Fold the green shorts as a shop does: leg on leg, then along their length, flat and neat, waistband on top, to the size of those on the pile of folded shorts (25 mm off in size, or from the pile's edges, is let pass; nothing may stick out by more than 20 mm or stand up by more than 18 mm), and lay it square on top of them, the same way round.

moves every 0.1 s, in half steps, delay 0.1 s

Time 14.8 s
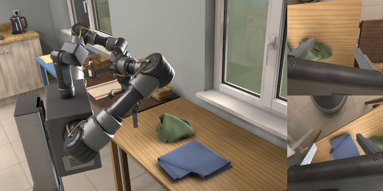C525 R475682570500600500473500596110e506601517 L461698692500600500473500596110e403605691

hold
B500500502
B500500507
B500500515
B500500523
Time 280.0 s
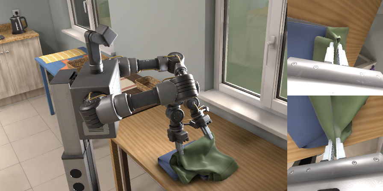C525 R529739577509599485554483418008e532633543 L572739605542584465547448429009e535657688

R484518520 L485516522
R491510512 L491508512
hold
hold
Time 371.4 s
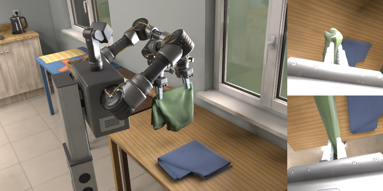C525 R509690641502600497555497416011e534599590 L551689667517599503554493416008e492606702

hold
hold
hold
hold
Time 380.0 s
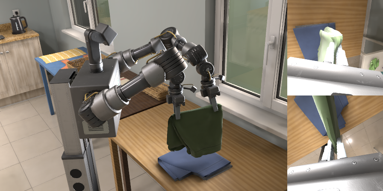C525 R530690581501600494526494404011e519599526 L578689593522595479525474407008e530614659

R530498447496492499500e490494464 L528498464487490495500
R530498447496490499500 L526498463487490495500
R532498448496490499500 L526498465485492494500
R532500448498490499500 L526498465486492493500
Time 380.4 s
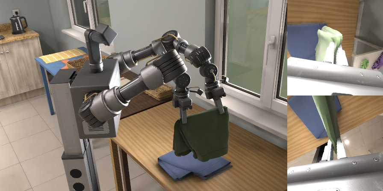C525 R535690572502600493531493405011e517599521 L583689587525593474530467410008e531616656

R532500448498492499500 L528500465488490493500
R532500448496490499500 L526500463487490495500
R532500448496490499500 L526500465487490495500
R532500448496490499500 L526500465486490493500
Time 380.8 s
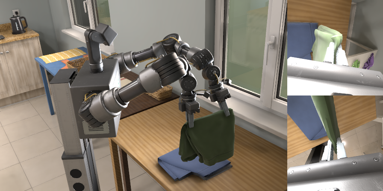C525 R543690560503600491538491408011e516600513 L589689579531589467534457416008e532621652

R533500450497492497500 L525500467486490493500
R533500450497492497500 L526502463485492494500
R532502448496490499500 L526500463487492495500
R532502448496490499500e493500478 L525502460488492493500
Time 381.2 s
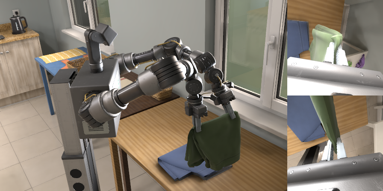C525 R549690550505599490543489411011e515601507 L594690572536585461537448423008e533625648

R533504446496492499500e493500478 L525504460488490493500
R532506448496492499500e495504479 L528506459488490493500
R532508448496492499500e497508480 L528508459488492493500
R531512450497492497500e497510480 L525514460488492491500
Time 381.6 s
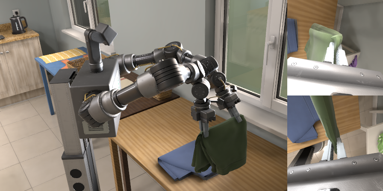C525 R555691541506599488548487413011e514601504 L599691565541581457540442429008e533629644

R531514452499494497500 L525514462488492491500
R528514457498494499500 L521516467489492494500
R525514462496494499500 L519514471491494495500
R519516471 L515516478493496495500
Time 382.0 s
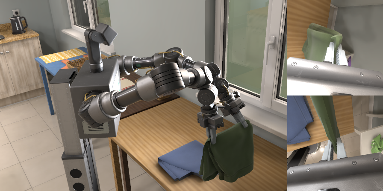C525 R562694531508599487552485416011e514605500 L604694557547575454540435436008e532636636

R515518476497498497500 L511514483495498496500
R511516483 L509512488
R507512488498498499500 L505510491497498497500
hold
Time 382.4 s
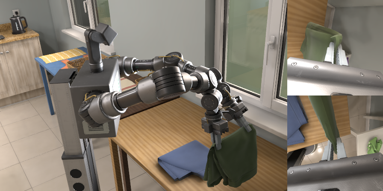C525 R565697527509599486553483417011e515606499 L606697553549573453540433438008e531639633

R501500498 L501500498
hold
hold
hold
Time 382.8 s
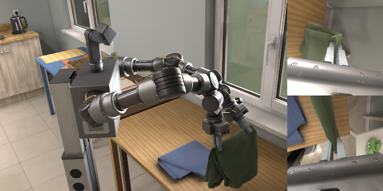C525 R565698526509599485554483418011e515607499 L606698553550572452540432439008e531640633

hold
hold
hold
hold
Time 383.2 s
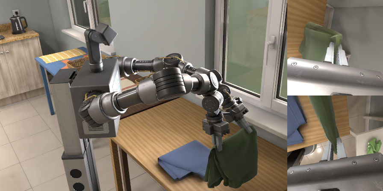C525 R565698526509599485554483418011e515607499 L606698553550572452540432439008e531640633

hold
R496504505 L496504505499500502500
R492512510 L494512511
R487520519 L489520519502500501500
R484524526 L485524524502500501500
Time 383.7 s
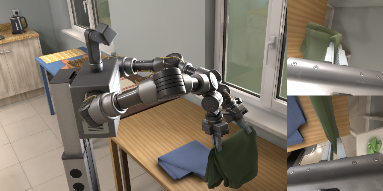C525 R564700527509599485554483417011e516608500 L606699554550573452540432439008e532640635

R480526531 L480524531504500501500
R478524532 L478524532503500503500
R477522534 L477522534503500503500
R477520534 L477520534503500503500
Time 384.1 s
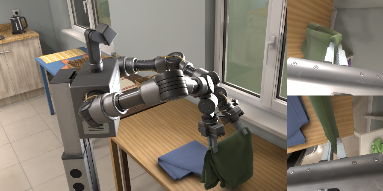C525 R561705533509598485554483418011e518610502 L602704560549574454541434437008e535641643

R477522534 L477522534503500503500
R477524534 L479524535503500503500
R478526532 L479526533503500503500
R480528531 L480526531503500503500
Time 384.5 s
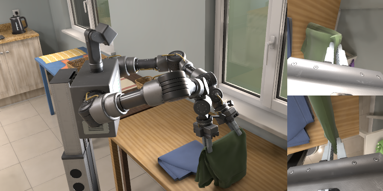C525 R556710539509598485554483418011e520613505 L598709566547576456542436435008e536642651

R481528529 L481528529504500501500
R481528527 L481528527504500501500
R484522522 L484524522503500503500
R487516517 L489516517
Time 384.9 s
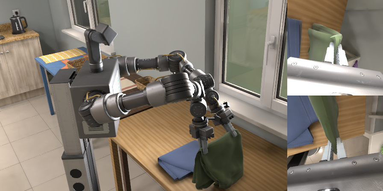C525 R553715544509598485554483418011e523616508 L595714571547578458543438434008e537643655

R493508508 L495508509502500501500
R497504503 L497504503
hold
hold
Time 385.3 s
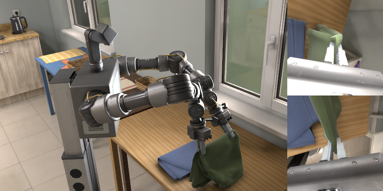C525 R552717546509598485554483418011e524617509 L593716573546579459543440433008e537644656

hold
hold
hold
hold
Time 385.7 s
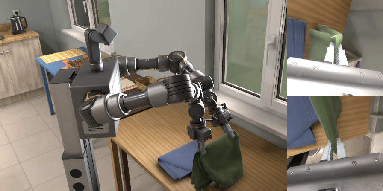C525 R552717546509599485554483418011e524617509 L593717573546579459544440433008e537644656

hold
hold
hold
hold
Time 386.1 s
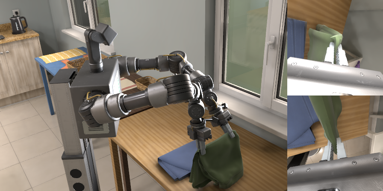C525 R552717546509599485554483418011e524617509 L593717573546579459544440433008e537644656

hold
hold
R495504507 L495502507
R491508514 L491508514
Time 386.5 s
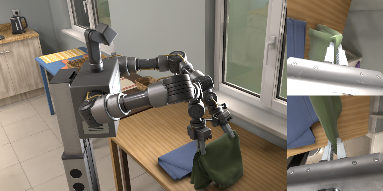C525 R552717546509599485554483418011e524617509 L593717573546579459543440433008e537644656

R483514524 L484514526
R479516533 L479518533
R475518540 L474520542
R472518543 L472518543
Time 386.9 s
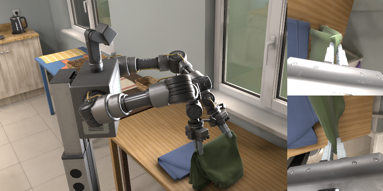C525 R549720551509598485554483418011e526619514 L590719578546579459543440433008e538646664

R469518544 L471516545
R469518544 L471516545
R471518545 L471518545
R472518543 L472520543
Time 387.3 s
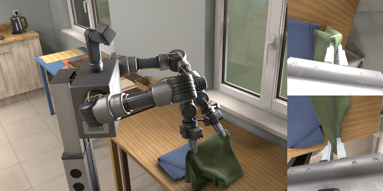C525 R543724560509598485554483418011e528622521 L584723587546579459543440433008e538648674

R472520543 L472520543
R472522543 L472522543
R472524543 L472524541
R472524541 L473526539498500499500
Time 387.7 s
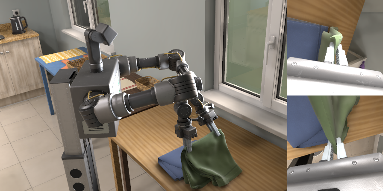C525 R538728568509598485554483418011e531626529 L579727595546579459543440433008e537650683

R474526537 L475526538
R477526534 L476528536
R481522527 L483522528498500499500
R487516519 L487516519e497504520
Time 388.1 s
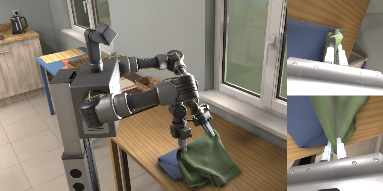C525 R533732574509598485554483418011e532629535 L575732602546578458543439434008e535654689

R492508510e498502512 L492508510e497500509
R497502503
hold
hold
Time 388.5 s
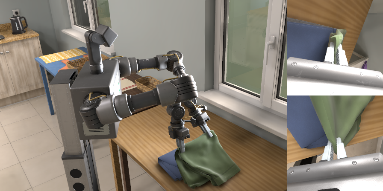C525 R532735577509598485554483418011e532631539 L573734604546578458543438434008e535655691

hold
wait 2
R494504504 L496504505
R490510511 L492510510
R484518522 L484518520
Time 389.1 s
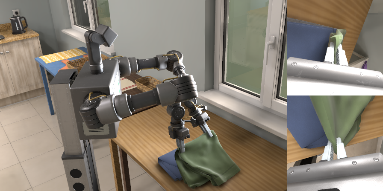C525 R531735577509599485554483418011e532632540 L573735604546578458543438434008e534655692

R481524527 L480522525498500499500
R478528530 L478526530
R476530532 L478528530496500499500
R475530533 L478528530
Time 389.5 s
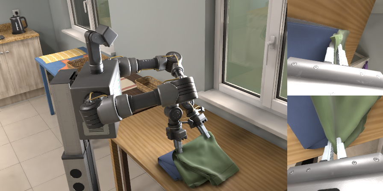C525 R528740583509598485554483418011e532637546 L569739609547577457543438434008e532659698

R477530534 L478528530497500497500
R477530534 L480526531497500497500
R477530534 L480528531496500499500
R477528534 L480528531496500499500
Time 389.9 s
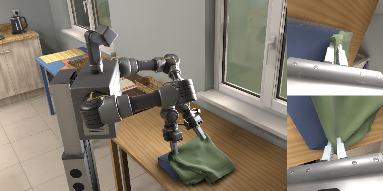C525 R524746588509598485554483418011e532641552 L566744614548576456542436435008e530664704

R476526536 L479528533496500499500
R476524536 L478526530497500497500e479520535
R477522534 L481526529
R479516528 L485520522496500499500
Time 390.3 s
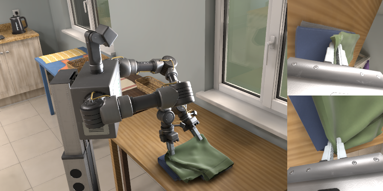C525 R519751595509598485554483418011e531647560 L562750621549574454541434437008e525669711

R486510520 L487516517
R491506512
L497502503
hold
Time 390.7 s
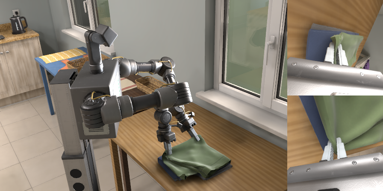C525 R516754600509598485554482418011e530650565 L559753624549573453541433438008e522671715

hold
hold
R497502503 L499502504
R495506509 L495504507
